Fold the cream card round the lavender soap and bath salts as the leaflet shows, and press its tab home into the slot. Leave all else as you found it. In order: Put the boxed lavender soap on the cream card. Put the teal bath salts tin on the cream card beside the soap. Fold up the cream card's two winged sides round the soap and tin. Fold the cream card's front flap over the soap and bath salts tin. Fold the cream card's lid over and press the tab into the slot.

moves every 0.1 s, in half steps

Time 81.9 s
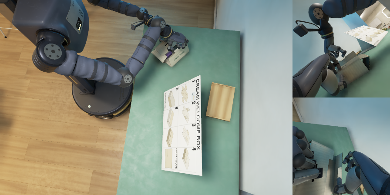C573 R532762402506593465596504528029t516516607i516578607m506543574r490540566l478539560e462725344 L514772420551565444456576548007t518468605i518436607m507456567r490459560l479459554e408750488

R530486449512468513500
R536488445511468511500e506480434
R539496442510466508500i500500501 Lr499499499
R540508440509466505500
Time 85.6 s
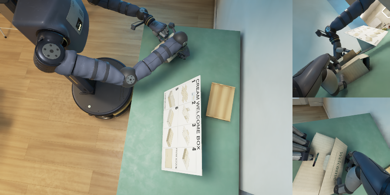C573 R528771396457589487581544538029t516517607i516578608m506543574r490540566l478539560e468717342 L514772420551565444456576548007t517468605i518436607m507456566r490458559l478459553e408750488

R499500504497506503500
R496496511490518509500i500498499
R494494515489526513500
R496494516489530513500t501500500e513476533
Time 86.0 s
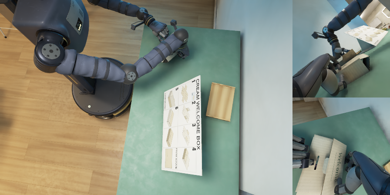C573 R527770398452587487582549529029t515517607i516577607m506543574r490540566l478539560e469715347 L514772420551565444456576548007t517468605i518436607m507456566r490458559l478459553e408750488

R497496514492532510500e515474521
R497496514495534507500e509484510
R496498511498534499500t501500500e499502497
R493498512500530489500
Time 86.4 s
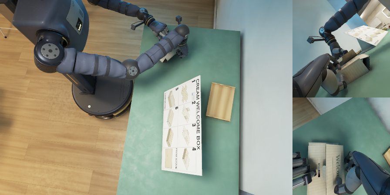C573 R526769401445584497583555504028t515517607i516577607m506543574r490540566l478539560e471712349 L514772420551565444456576548007t517468605i518436607m507456566r490458559l478459553e408750488

R492502510499528480500t501500500i500500501
R495504509499526476500
R495504507499518480500
R499504502500508489500
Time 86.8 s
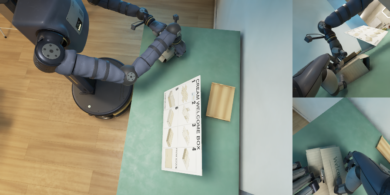C573 R525769404459591505590542488028t516517607i516577608m506543574r490540566l478539560e468717344 L514772420551565444456576548007t517468605i518436607m507456566r490458559l478459553e408750488

hold
R503502499
hold
Ri500501499
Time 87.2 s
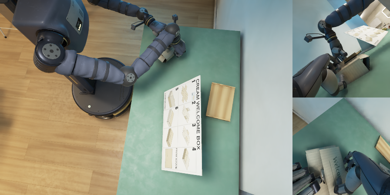C573 R525769404460591506591540488028t516517607i516577608m506543574r490540566l478539560e467718344 L514772420551565444456576548007t517468605i518436607m507456566r490458559l478459553e408750488

R500502500499500497500
R499504502498500493500
R497506501498500489500
R498506499497500486500
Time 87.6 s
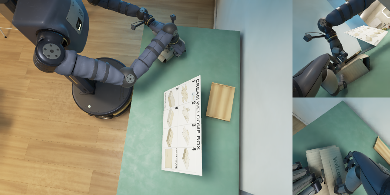C573 R525770404466594505593535487029t516517607i516578607m506543574r490540566l478539560e467719343 L514772420551565444456576548007t517468605i518436607m507456566r490458559l478459553e408750488

R498506499498500484500
R497506501498500482500t500499500
R497506501498500482500
R497506501498500484500
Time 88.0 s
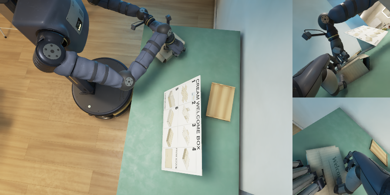C573 R525770404478597503597522487029t516517607i516578607m506543574r490540566l478539560e465721340 L514772420551565444456576548007t517468605i518436607m507456566r490458559l478459553e408750488

R497506501498500489500
hold
R500508500500500504500i500499501
R500506500501500513500
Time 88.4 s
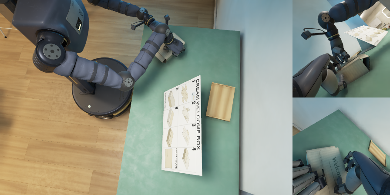C573 R525770404479598503597521486029t516517606i516578608m506543574r490540566l478539560e464722339 L514772420551565444456576548007t517468605i518436607m507456566r490458559l478459553e408750488

R502504501503500520500 Lt501498500i500503500m500500499
R502500501502500522500i500499500
R502496501502500516500
hold
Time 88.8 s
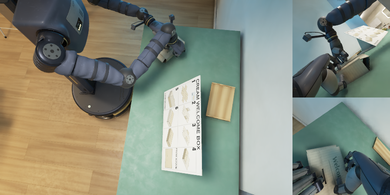C573 R524770404467594505593534487029t516516607i516578608m506543574r490540566l478539560e466720342 L514772420551565444456576548007t517468605i518436607m507456566r490458559l478459553e408750488

hold
hold
R501484496503510493500 L497496507508504514500t500499500i500502500
R502466490508522484500e497502469 L494480515513506528500t500501500i500501500
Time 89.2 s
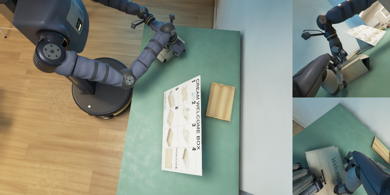C573 R525768404470595508594531483029t516516607i516577608m506543574r490540566l478539560e466720342 L513771421545570446452571552005t518467605i518438607m507456566r490458559l478459553e410748492

R490450481510528480500 L499460532513506533500t500502500i500498500e588396645
R473442475507528481500 L505448543511506532500t499510502i499490500m500500504r500500502l500501502
R454448469507528481500 L528450545512506535500t498513502i498486500m500500506r500500503l500501504
R438464466509528482500 L550460538512506535500t498512502m500500506r500500504
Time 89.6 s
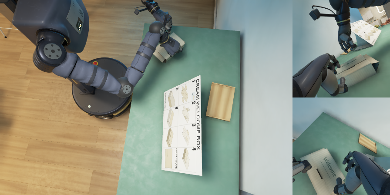C573 R518757399488597519592518465029t516516607i516577608m506543574r490540566l478539560e462722332 L516762429525584451439553560022t516478607i516426607m507456570r490459561l478460556e427728516

R428486464509528482500 L568476530512506535500t498508500m500500504r500500503l501501504
R425508467509528482500 L575492522512506535500m500500503
R427530472507528481500 L578508515514508535500t501502499r500500502l501500502
R433546479507530481500 L574524507515508534500
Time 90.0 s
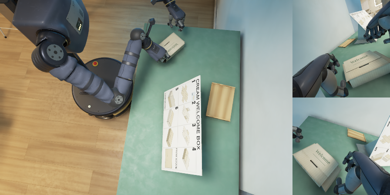C573 R504759393506596526584508447029t516516607i516577608m506543574r490540566l478539560e451731322 L531762434499591459432530567029t516484607i516423607m507456574r490459564l479461559e444723510

R449564489509528482500e441542486 L562542494513506533500t501500500
R467574498510528480500e446538496 L547556484513506533500r500501501
R484572502510528480500e453536510 L531560482515506534500
R495560507507528481500e464530522 L515552482514506531500r500501501
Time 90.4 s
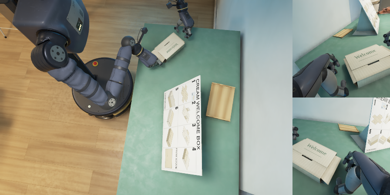C573 R499773392526592529572502431029t516516607i516577608m506543574r490540566l478539560e439740321 L539773431475591468431506572029t516484607i516423607m507456574r490459565l479461559e461721494

R509534514505518487500 L498532482510504519500
R517510522 L486512482
R521496523 L482500486502500501500
R520492521 L485496490
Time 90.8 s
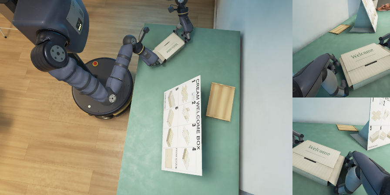C573 R502776396531591529568500427029t516516607i516577608m506543574r490540566l478539560e439742326 L536775428469591471432500573029t516484607i516423607m507456574r490460566l479461559e464720489

R518492515 L489492489
R515492512 L489494489
R510494508 L491494490
R506496507t501500500
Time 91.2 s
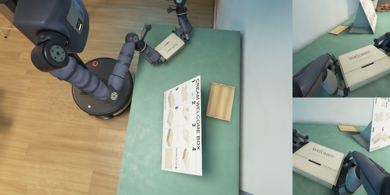C573 R505775398531591529568500427029t514516607i516577608m506543574r490540566l478539560e441741330 L535774426469591471432500573029t514483607i516423607m507456574r490460566l479461559e463720491

R504498506t502500500 L496500494
Ri500501500
Rt503500500 L496500494t503500500
hold
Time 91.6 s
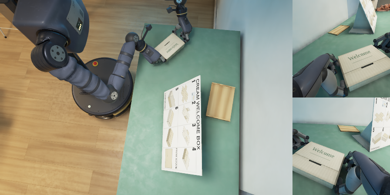C573 R505775399531591529568500427028t514517607i516578608m506543574r490540566l478539560e441741330 L535774426469591471432500573028t514483607i516423607m507456574r490460566l479461559e463720491

Lt504501500
R500498500t504499500 L497500497
R492492493i500500499 L507496505t504501500
R484488485i500499499e499496480 L517490513t504501500
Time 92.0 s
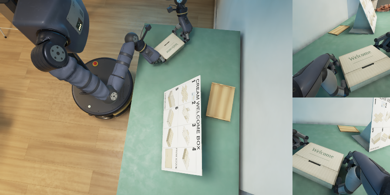C573 R504773398531590529569500427029t518517607i516578607m506543574r490540566l478539560e440741329 L536774427469591471432500573029t517484607i516423607m507456574r490460566l479461559e464720491

R484492485i500499500e518482475 L514490514
Rt499500500e542466475 Lt499500500
Rt498500500e553454480 Lt498500500
Re555450485
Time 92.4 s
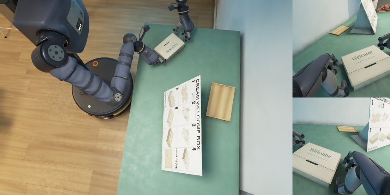C573 R502773397531590529568500427029t517517607i516577607m506543574r490540566l478539560e447735324 L537773428469591471432500573029t517484607i516423607m507456574r490460566l479461559e464719490

Re554446489
R500498500e552446492
R498494499499500502500t499496504i499505505e547448495 L501496503t499504504i499495506
R487480495496500505500t499492512i499512517e532462495 L506480511504500495500t499508512i499487517
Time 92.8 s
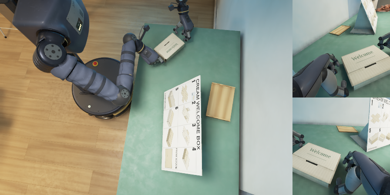C573 R502772396531591528568500427032t516514609i515580611m506543574r490540566l478539560e458724322 L537772429469591472432500573033t516486609i515420612m507456574r490460566l479461559e464719491

R475460493493500508500t499486516i499512516e520476499 L508458523507500492500t497514516i499486516
R465440502492500510500t500489512e522474509 L500438534508500490500t498510512
R461426513492500510500t501494506i500504503e528472522 L490426541507500492500t501507506i500497503
R459420523492500510500e538462534 L483422543507500492500i500499501
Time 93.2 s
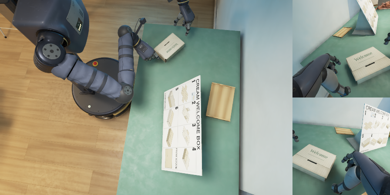C573 R494759397525594523568500427051t516502624i515592625m506543574r490540566l478539560e463718324 L537759436475594477432500573052t515499624i514406625m507456574r490460566l479461559e463714499

R462426526492500510500t500498500e563418543 L480428540507500492500t501502500
R472442523492500510500t500498500e567392543 L482442530507500492500
R483458515491500507500t499498500e548408536 L486460518507500494500
R491478507493500506500e524452522 L493480508
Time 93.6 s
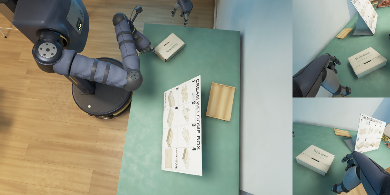C573 R489748401520596518568499427053t516500624i515593626m506543574r490540566l478539560e475701332 L534748442481596482432500573053t515500624i514407626m507456574r490460566l479461559e459709508

Re508484507 L497494501503500499500
hold
hold
hold
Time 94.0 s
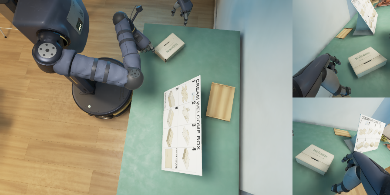C573 R489748401519597517568500427053t515500624i515593626m506543574r490540566l478539560e475699333 L534748442481597483432500573054t515500624i514407626m507456574r490460566l479461559e459709509

hold
hold
hold
hold
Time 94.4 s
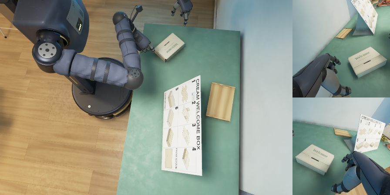C573 R489748401519597517568500427053t515500624i515593626m506543574r490540566l478539560e475699333 L534748442481597483432500573054t515500624i514407626m507456574r490460566l479461559e459709509

hold
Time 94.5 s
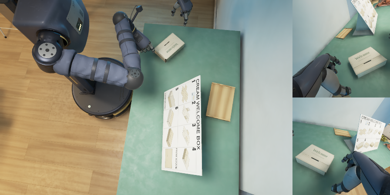C573 R489748401519597517568500427053t515500624i515593626m506543574r490540566l478539560e475699333 L534748442481597483432500573054t515500624i514407626m507456574r490460566l479461559e459709508

hold
hold
hold
hold
R500500500
done
